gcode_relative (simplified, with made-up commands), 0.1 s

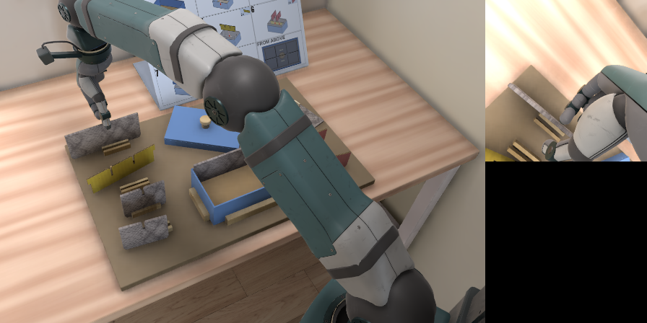R 667 -99 87, -53 29 -80, 70 -38 -60, 12, tips 15 19 124, 19 50 107, 6 43 68. Base. Camera 117 355 777, 30 -57 -76, -85 -52 6

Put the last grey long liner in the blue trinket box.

G91 G1 X-0.5 Y0.9 Z-4.9 A0.0 B0.0 C0.0 S13.1
